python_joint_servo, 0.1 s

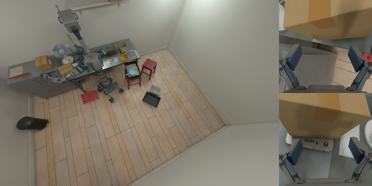R joints 46 6 -64 104 -148 62 -9, 442 207 875, 35 72 -60, 93 -20 30, 96. L joints 46 60 -25 53 107 -97 51, 507 513 880, 18 -70 -69, -88 20 -44, 96. Torso joints 320. Base. Camera -1172 373 2327, 22 -33 -92, -77 -64 5
right.servo_j([0.796, 0.100, -1.115, 1.822, -2.578, 1.073, -0.157])
right.gripper.move(0.096)
left.servo_j([0.809, 1.054, -0.436, 0.927, 1.859, -1.686, 0.887])
left.gripper.move(0.096)
torso.move(0.320)
base.move(0.000, 0.000, 0.000)

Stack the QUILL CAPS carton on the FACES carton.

right.servo_j([0.812, 0.126, -1.103, 1.828, -2.540, 1.088, -0.172])
left.servo_j([0.835, 1.064, -0.433, 0.939, 1.859, -1.710, 0.920])
